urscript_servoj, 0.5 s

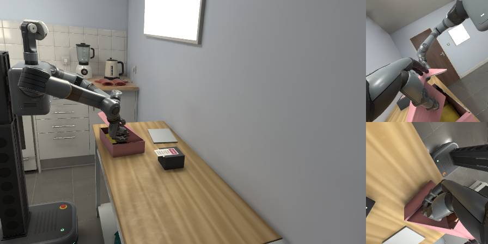R joints 64 107 -81 133 105 -40 -159, 499 -290 931, 77 40 -50, -60 15 -79, 4, tips 16 36 124, 24 57 125, 6 57 125, -13 57 121. L joints 50 57 -70 97 -20 52 84, 447 -19 969, -23 -64 -74, 7 74 -67, 82, tips 17 0 124, 28 -95 125, 6 -101 124, -17 -93 121. Torso joints 635. Base. Camera 253 -1598 1478, 38 87 -32, 92 -37 9
servoj([1.1178, 1.8667, -1.4059, 2.3213, 1.8409, -0.6904, -2.7769]) # right
rq_move(244) # right
set_thumb([0.016, 0.036, 0.124]) # right
set_index([0.024, 0.057, 0.125]) # right
set_middle([0.006, 0.057, 0.125]) # right
set_ring([-0.013, 0.057, 0.121]) # right
servoj([0.8689, 0.9979, -1.2189, 1.6844, -0.3440, 0.9049, 1.4624]) # left
rq_move(37) # left
set_thumb([0.017, 0.000, 0.124]) # left
set_index([0.028, -0.095, 0.125]) # left
set_middle([0.006, -0.101, 0.124]) # left
set_ring([-0.017, -0.093, 0.121]) # left
set_torso([0.635])
set_base([0.000, 0.000, 0.0000])

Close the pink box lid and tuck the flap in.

servoj([1.0838, 1.8596, -1.4258, 2.3267, 1.8000, -0.6497, -2.7723]) # right
rq_move(245) # right
set_thumb([0.017, 0.037, 0.124]) # right
set_index([0.024, 0.057, 0.124]) # right
set_ring([-0.014, 0.058, 0.121]) # right
servoj([0.8888, 0.9603, -1.2565, 1.6358, -0.3783, 0.9622, 1.4326]) # left
rq_move(32) # left
set_thumb([0.017, 0.002, 0.124]) # left
set_index([0.028, -0.097, 0.125]) # left
set_middle([0.006, -0.099, 0.124]) # left
set_base([0.000, 0.000, -0.0001])
